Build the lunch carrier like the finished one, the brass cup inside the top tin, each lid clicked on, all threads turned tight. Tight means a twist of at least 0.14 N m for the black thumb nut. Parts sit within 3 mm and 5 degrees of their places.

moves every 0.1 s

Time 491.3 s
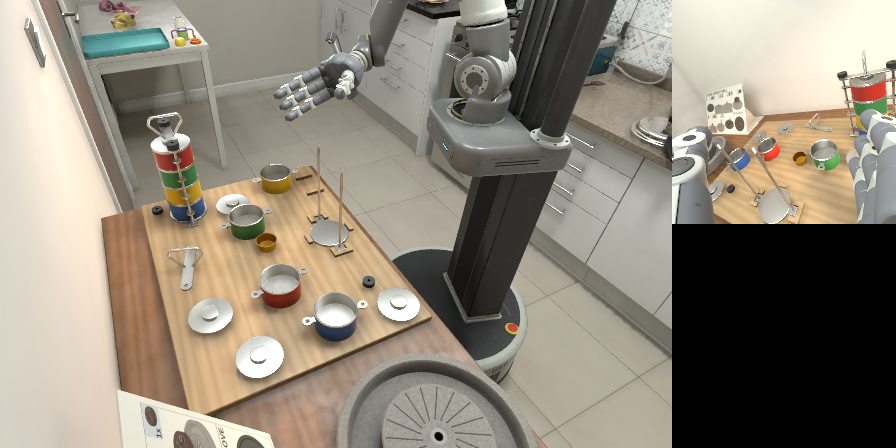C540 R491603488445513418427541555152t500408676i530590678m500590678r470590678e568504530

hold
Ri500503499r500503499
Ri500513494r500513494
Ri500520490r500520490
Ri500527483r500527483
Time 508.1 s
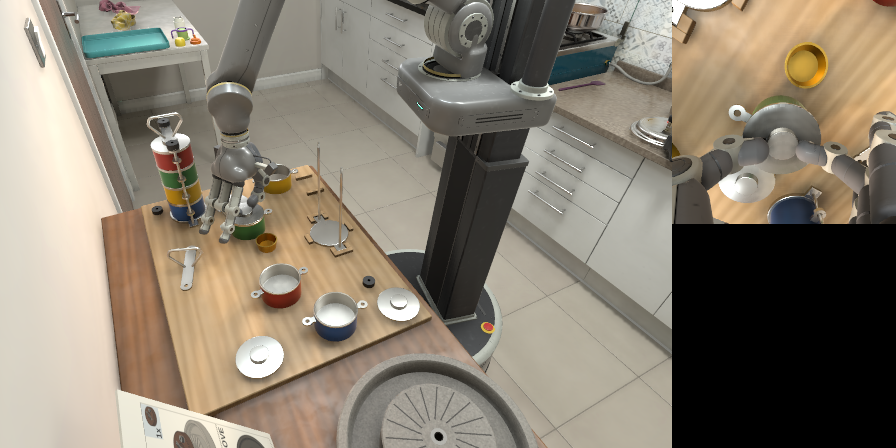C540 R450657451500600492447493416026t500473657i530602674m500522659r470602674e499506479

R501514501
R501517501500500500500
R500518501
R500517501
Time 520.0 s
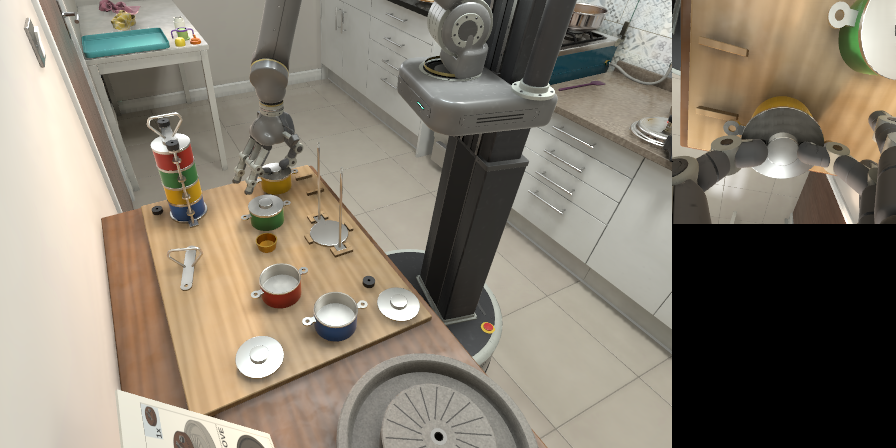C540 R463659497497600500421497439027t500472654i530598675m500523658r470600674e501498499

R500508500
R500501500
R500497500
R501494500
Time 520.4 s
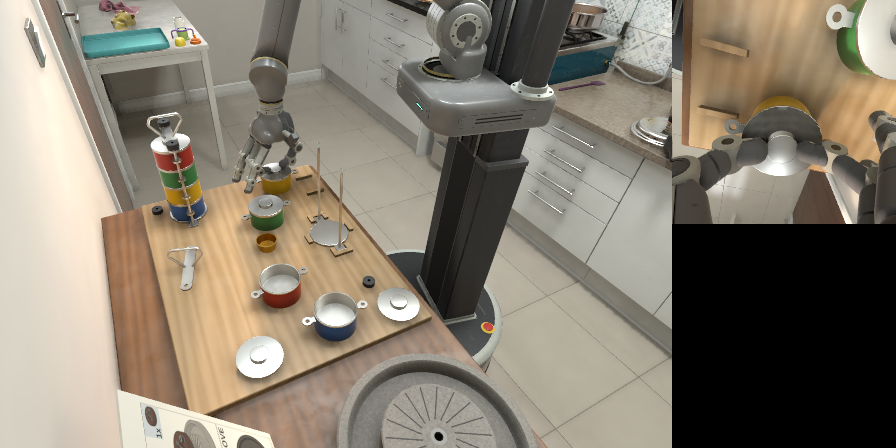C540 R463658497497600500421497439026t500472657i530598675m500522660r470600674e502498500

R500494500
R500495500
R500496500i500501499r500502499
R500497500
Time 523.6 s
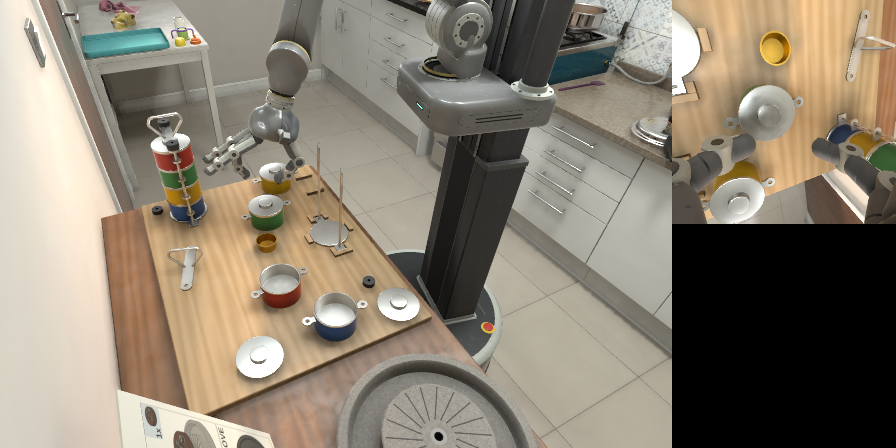C540 R461641460470594482408467479057t500459665i530624657m500539666r470625657e517486494

R499508459489513506500
R500511458489513506500
R503514456489512505500
R507516458490510504500
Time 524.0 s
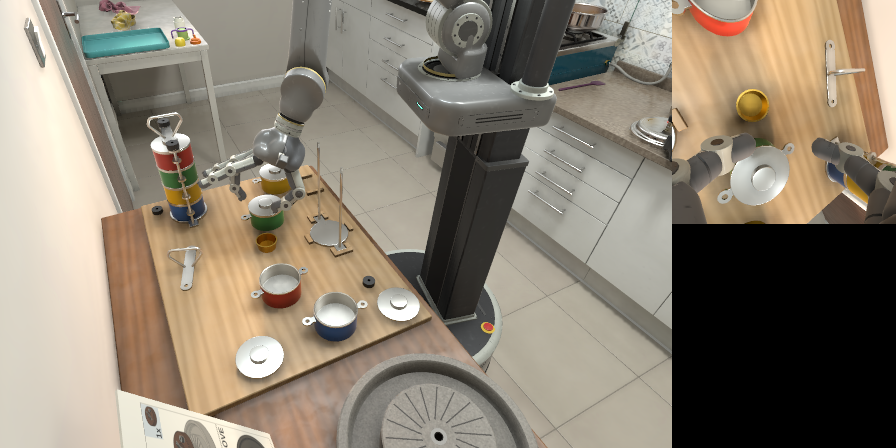C540 R461646442459588474409458502057t500459665i530624657m500539666r470625657e508493493

R510517465493508501500
R507518480500505495500
R503516494506502489500e506503468
R500511499507500489500e513498467
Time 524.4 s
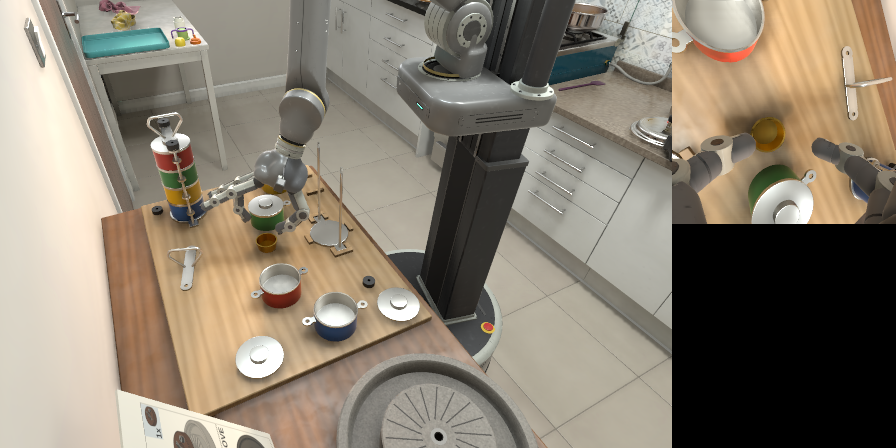C540 R464654434466592479406467508057t500459665i530624657m500539666r470625657e504499483

R499506499505499492500e517498466
R501505500504500493500
R501505500504500493500
R500506499505500493500
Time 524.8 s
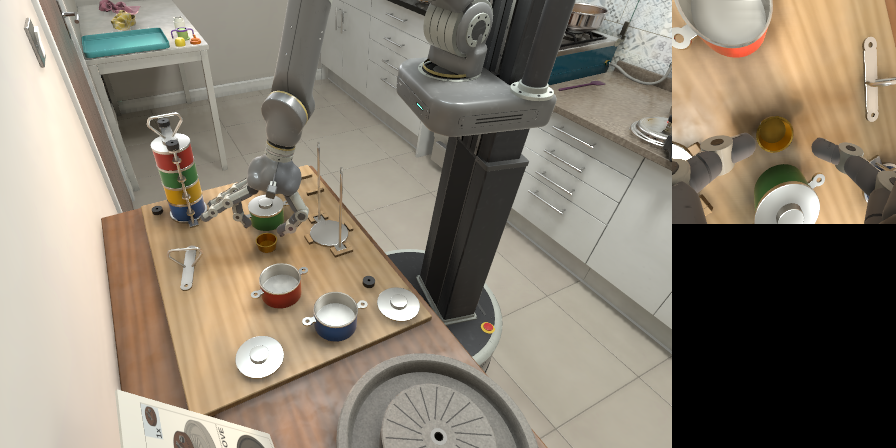C540 R464656434477596484403478506057t500459665i530624657m500539666r470625657e512499467

R499506499506500492500
R499506499506500492500
R499508500507500491500
R499512501509500488500
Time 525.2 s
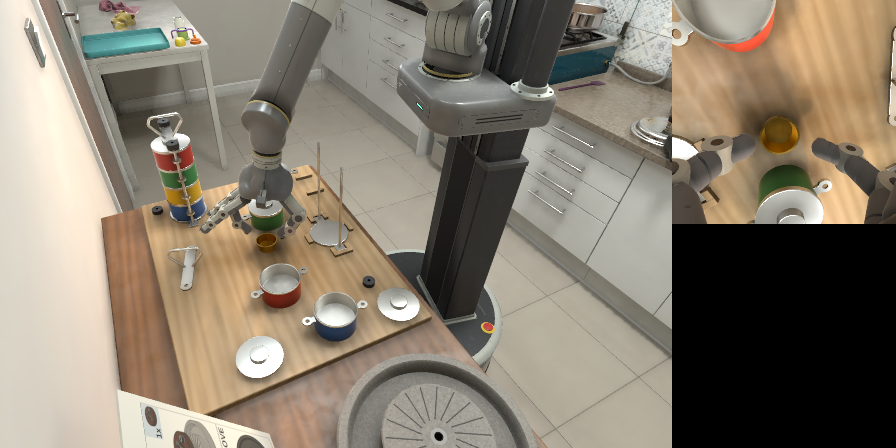C540 R464660434491599494400491504057t500459665i530624657m500539666r470625657e521505447

R500513501509500488500
R501508501505500493500
R500502501
hold
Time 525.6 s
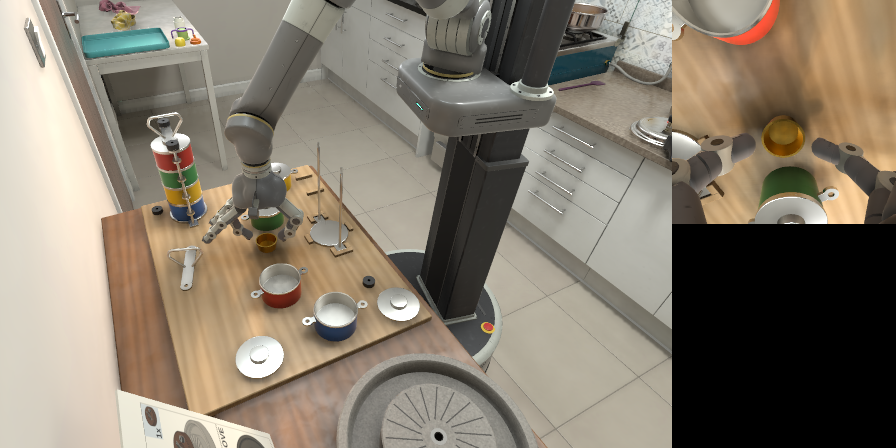C540 R464662435500600500400500504057t500459665i530624657m500539666r470625657e522513440

R500500500
R500502499
R500505501
R500508502
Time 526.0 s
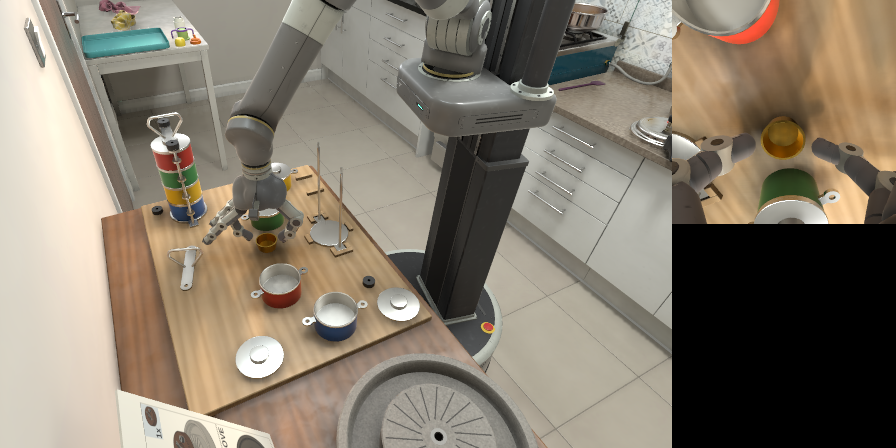C540 R464664435500600500400500504057t500459665i530624657m500539666r470625657e521514440

R501509501
R501507500
hold
R500501500
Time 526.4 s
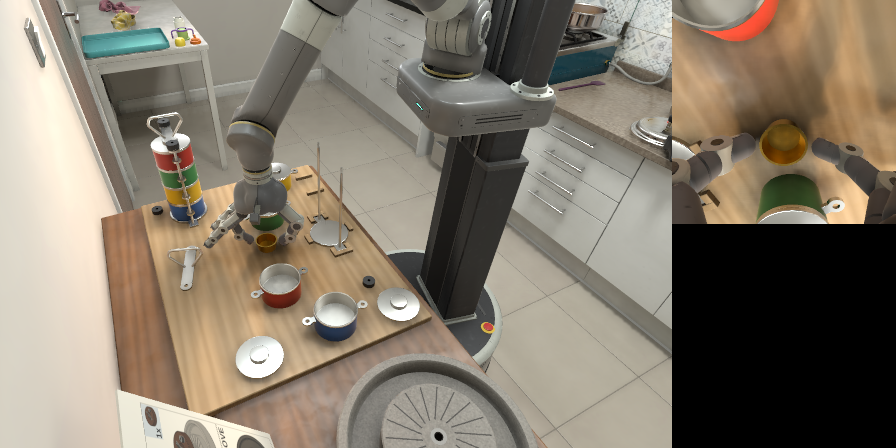C540 R464666435500600500400500504057t500459665i530624657m500539666r470625657e520516439

Rt500501499m500498497
R500500500t500506493m500495493
Rm500495494
Rm500495497
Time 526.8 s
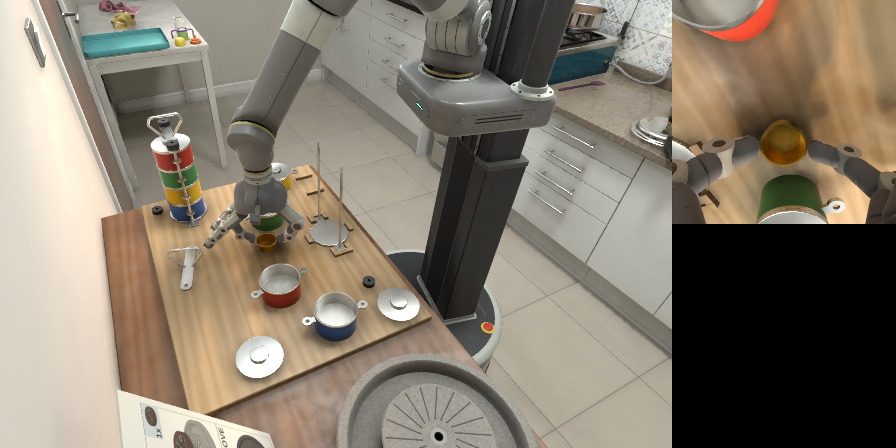C540 R464667435500600500400500504047t500464659i530624657m500534660r470625657e520516439

Rm500496499
Rm500495500
Rt500501501m500495500
Rt500502501m500495500
Rt500499502m500499499
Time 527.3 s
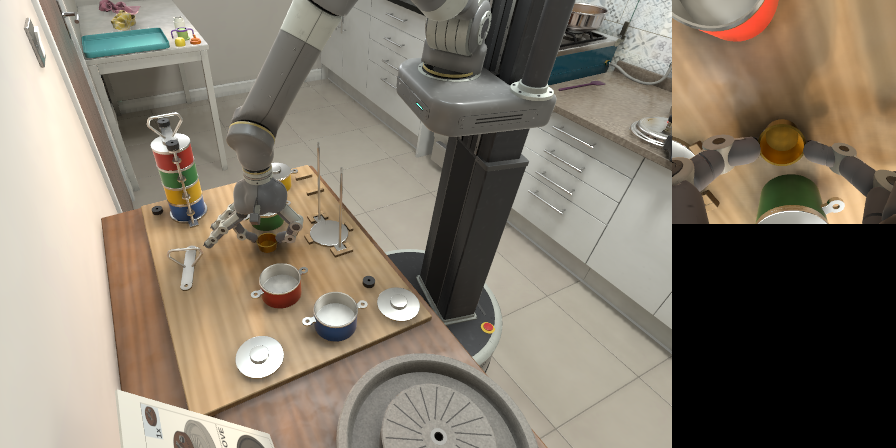C540 R464666435500600500400500504042t500465658i530624657m500530661r470625657e520516439

Rt500501501i500496504m500496498r500497502
Rt500502500i500493506r500493506
R500499500t500503499i500493506m500496499r500493506
R500496500i500492506r500492506
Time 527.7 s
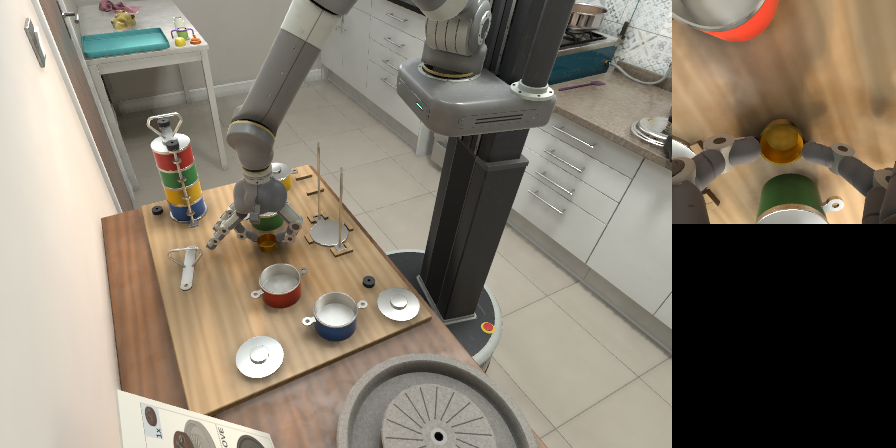C540 R464666435500600500400500504040t500465658i530618662m500528659r470618663e520515440

R500494500t500502498i500492506r500492506
R500491500i500492506r500492506
R500489500t500504499i500492505m500494499r500492505
R500487500i500492505
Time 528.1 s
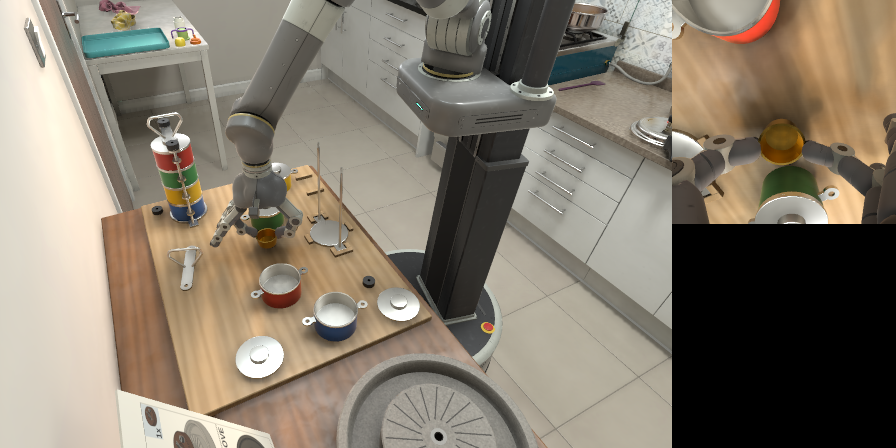C540 R464662435500600500400500504040t500465658i530608670m500528660r470608670e521513440

R500485500
R500483500i500494503r500495502
R500487500r500495503
hold
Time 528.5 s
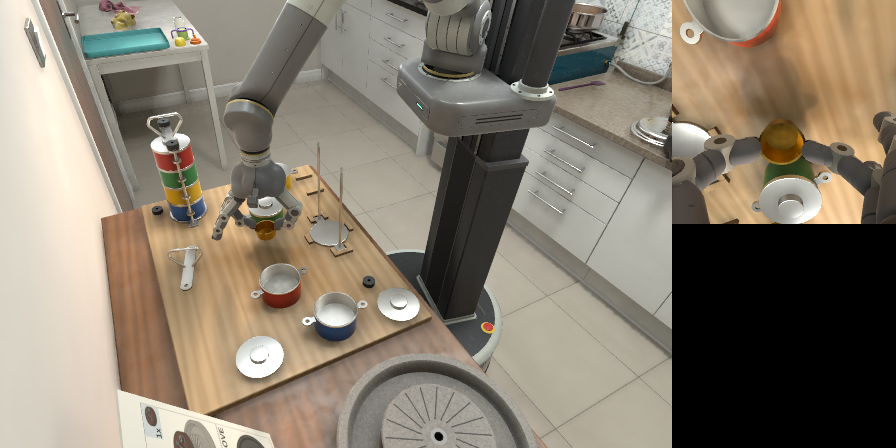C540 R464656435500600500400500504040t500465658i530601673m500528661r470602673e524509442

hold
hold
hold
R504490491501503500500
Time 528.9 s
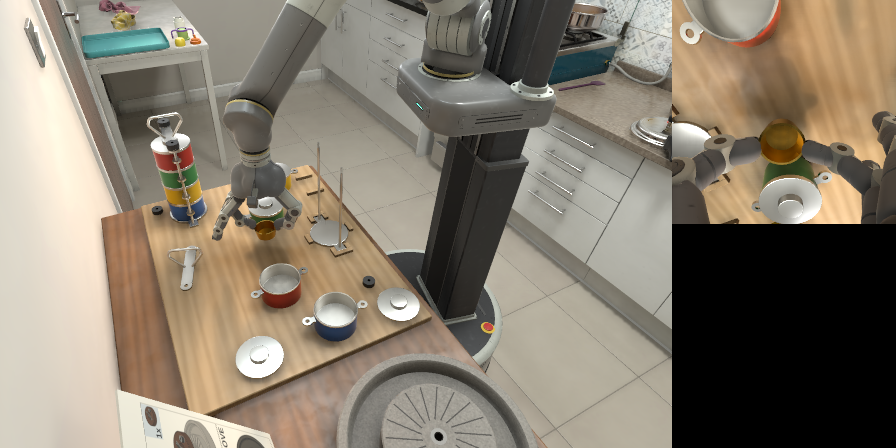C540 R464656435500600500400500505039t500465658i530601673m500528661r470601674e524509441

R507480479500506501500
R511479467500509501500
R513484461500512501500
R514493457500514501500e530508477
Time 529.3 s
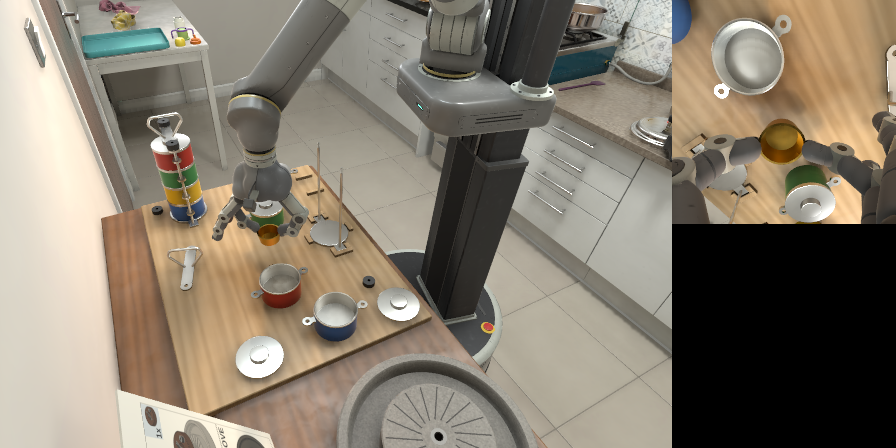C540 R469648419498600500402498520039t500465658i530601673m500528661r470601674e535507436

R515498457500515501500
R514502461500512501500
R512504468500509501500
R509505475500506501500
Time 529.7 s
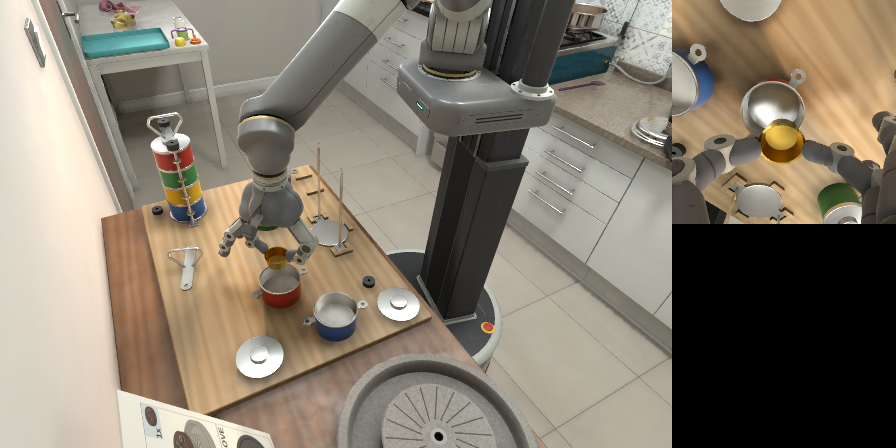C540 R475649403497600501407497537039t500465658i530601673m500528661r470601674e545513427

R506504481
R503502490499500500500
R501500498
hold
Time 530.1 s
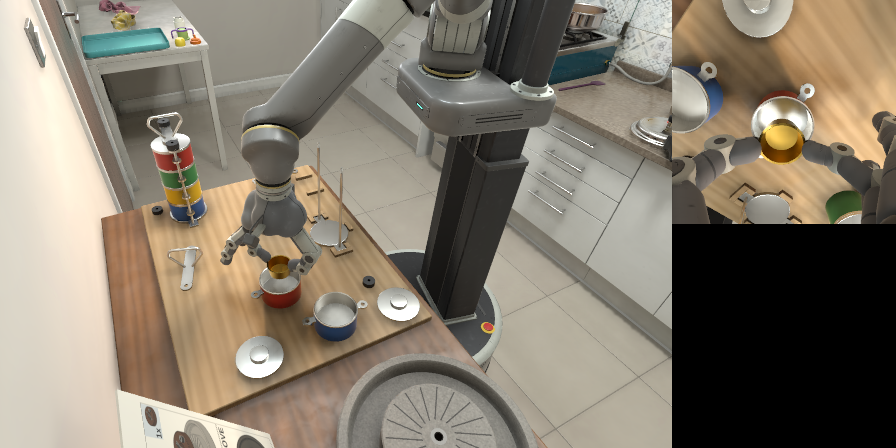C540 R476650400497600501408497538039t500465658i530601673m500528661r470601674e547515425

hold
R499507500
R498513500
R498515500
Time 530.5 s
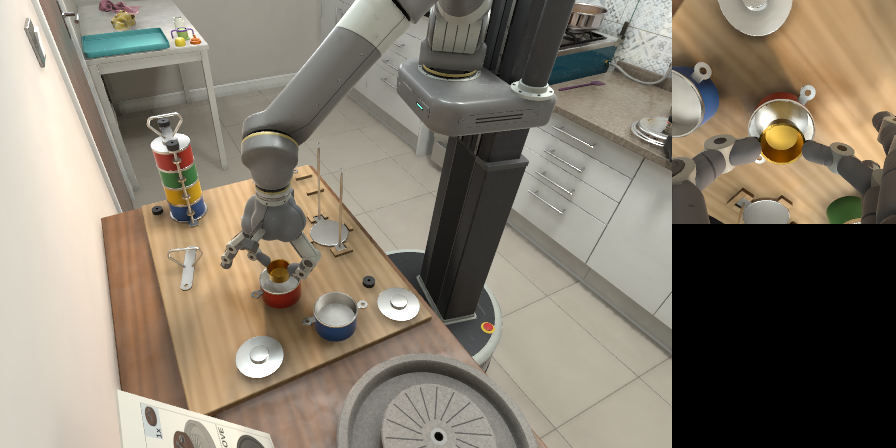C540 R475653400497600500408497538039t500465658i530601673m500528661r470601674e546516425

R500513500
R501510500
R500508501
R500506501
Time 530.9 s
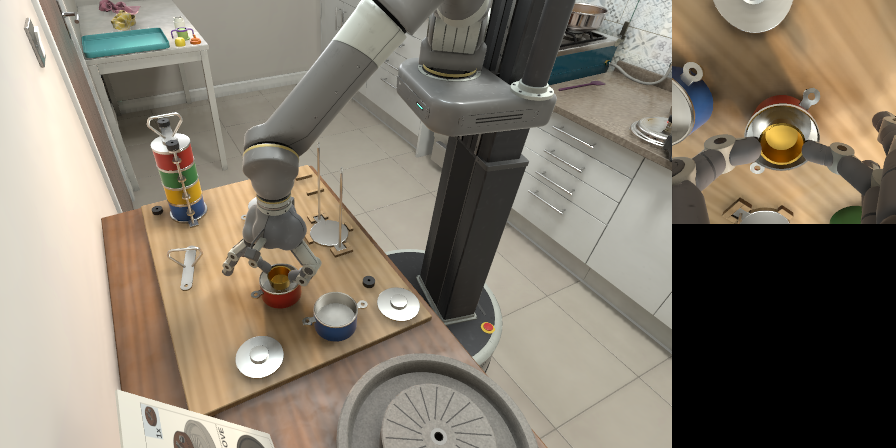C540 R476658400497600500407497538039t500465658i530601673m500528661r470601674e544519423

R500504500i500499500m500496499r500499500
R500502500t500501500i500499500m500499500
Rt500499500i500501500m500501500r500501500
Rt500497500i500501500m500502500r500501500
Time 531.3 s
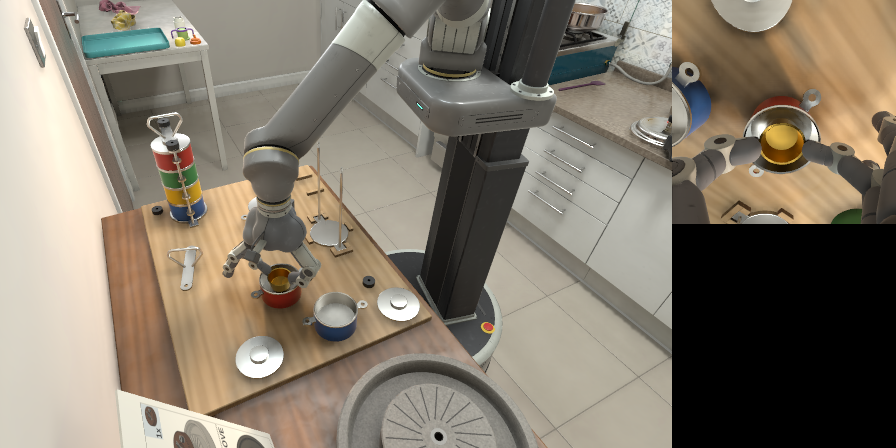C540 R476659400497600500407497538040t500465658i530601673m500529661r470601674e544520423

Rt500496500m500504500
Rt500497500i500507496m500506500r500507496
Rt500499500i500515491m500504499r500514491
Rt500501500i500518488r500515490
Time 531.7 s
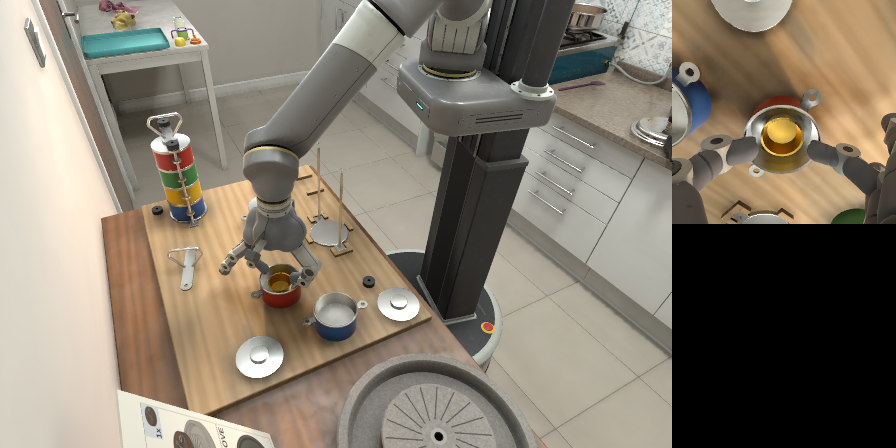C540 R476659400497600500407497538048t500462658i530611667m500534661r470611668e544520423

Ri500514489r500513490
Ri500509493r500510492
Ri500506495r500507494
Rr500505496
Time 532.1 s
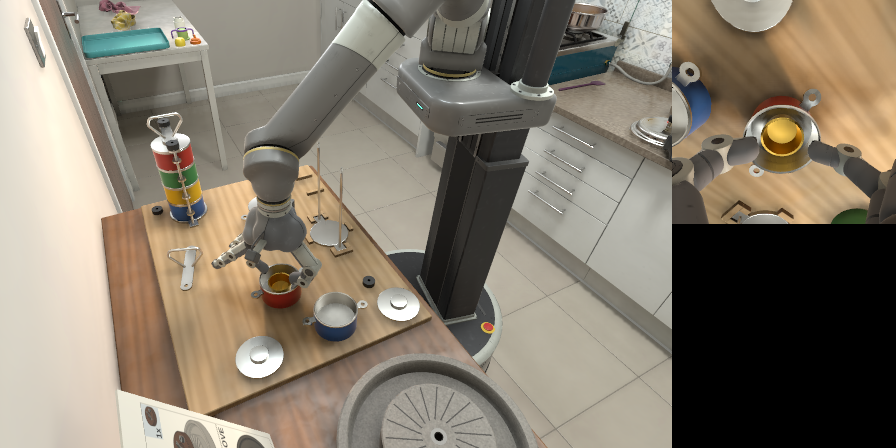C540 R476659400497600500407497538047t500463658i530624658m500534660r470623659e544520423

hold
R500498500t500503500i500502498m500497500
R501491498500501502500t500501500i500502498m500497499r500499501
R502482495499502504500t500502500i500504497m500498500r500499500
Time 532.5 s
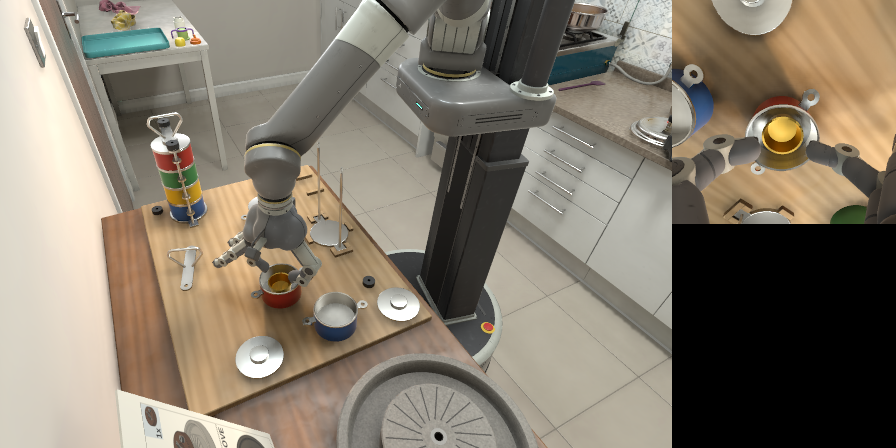C540 R476656399495600500408495539044t500465658i530621660m500532660r470624657e545519423

R504479485496504508500t500500499i500503497m500498499
R507481475494507511500t500501500i500503497m500500501r500501499
R507486470494509513500t500501500i500502498r500503497e540498493
R506491469493509514500r500503497e541505491
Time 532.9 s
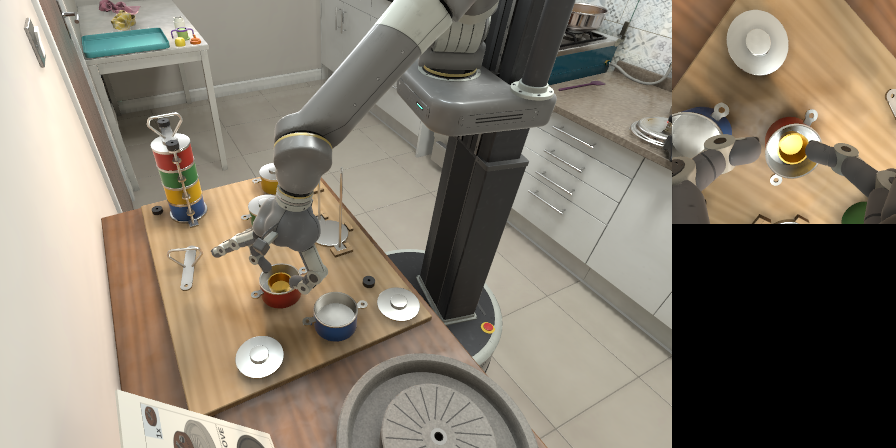C540 R478648388478597493415484550043t500466658i530624657m500532661r470621661e558515423

R505495468492509514500r500505496
R504499469491509514500m500500499r500503497
R503504468491508514500
R503507467491508513500r500505496
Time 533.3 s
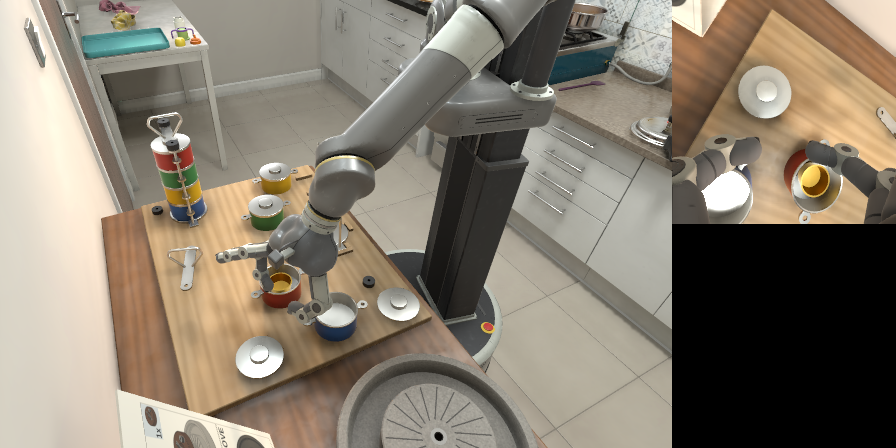C540 R479649373457589485426475563042t500466658i530625657m500532660r470619662e574521418

R501509467492507509500r500505496
R498511471495505504500
R492512481500503495500
R487511490504501487500
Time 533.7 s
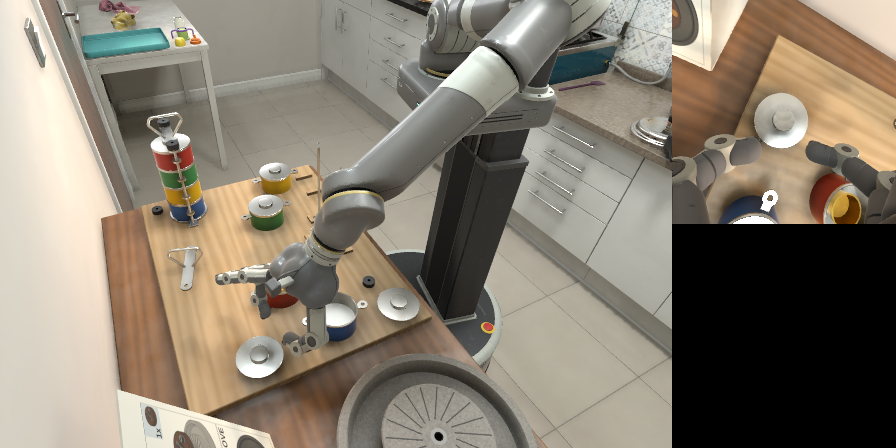C540 R477653363457589486431478569043t500466658i530625657m500532660r470624657e579534413

R486510495505500483500
R487511497505499482500
R489511497506499483500
R490512497506500483500
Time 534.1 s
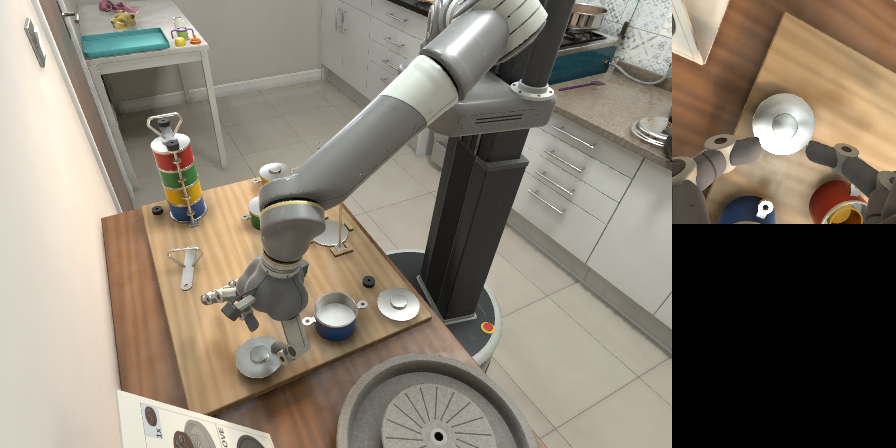C540 R473659361481598494427490567043t500466658i530625657m500532660r470624657e560540412

R490514497506500482500
R491516499505500483500
R495511500503500490500
hold
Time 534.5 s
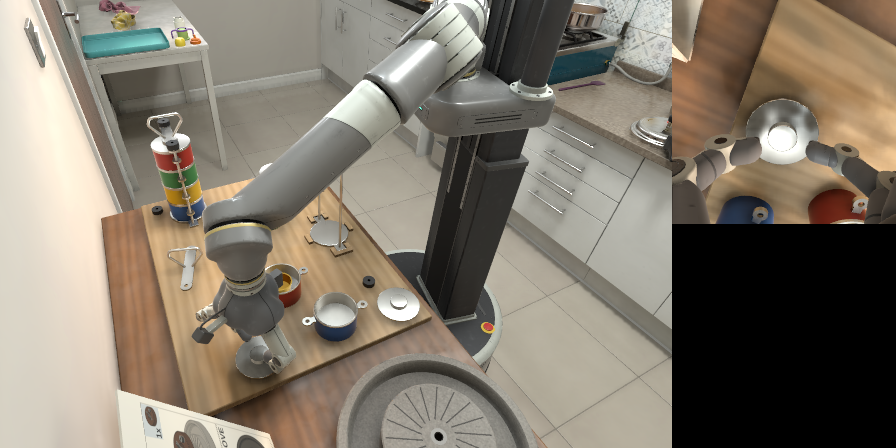C540 R470664360500600501426499567043t500466658i530625657m500532660r470624657e542551413

hold
hold
hold
hold
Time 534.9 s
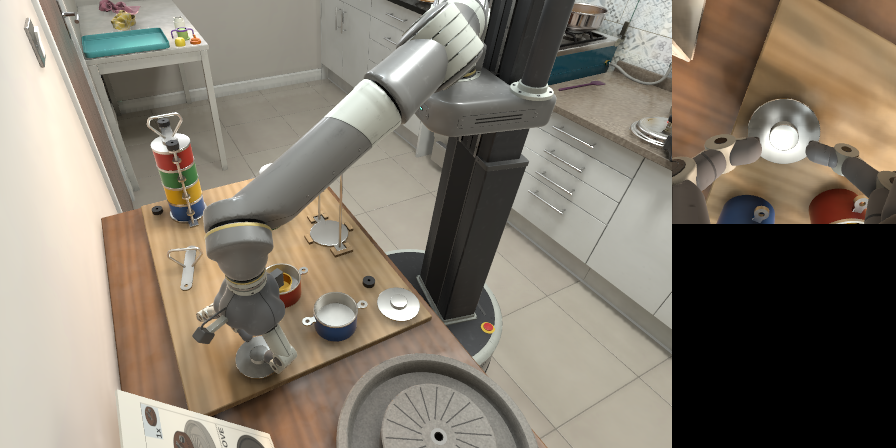C540 R470664360500600500426500567043t500466658i530625657m500532660r470624657e541551413

R499503500
R497507500
R497509501
R499507501
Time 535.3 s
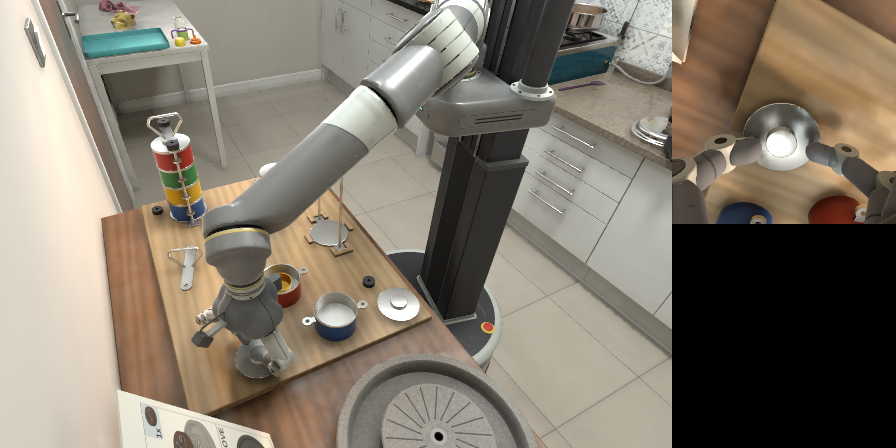C540 R469667361500600500426500567043t500466658i530625657m500532660r470624657e540553414

R501504500
hold
hold
Rt500505500m500496500
Rt500506500
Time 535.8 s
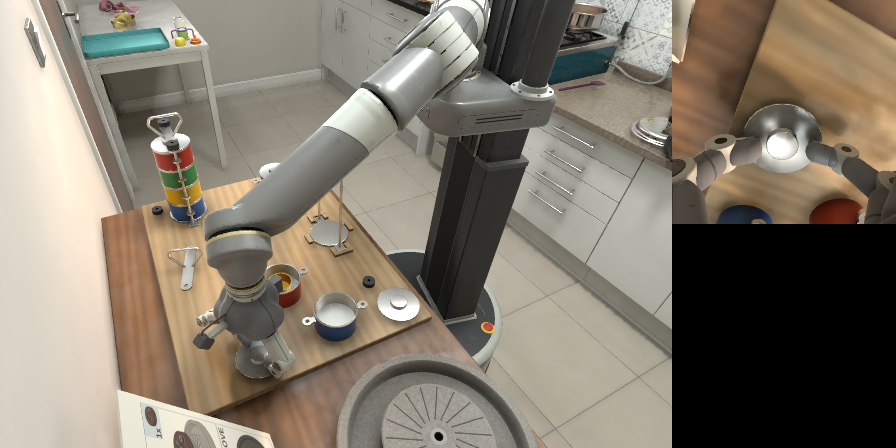C540 R470667360500600500426500567041t500467658i530625657m500531660r470624657e540554413

Rm500495500
Rt500504500m500496500
Rt500503500m500496500
Rm500496501
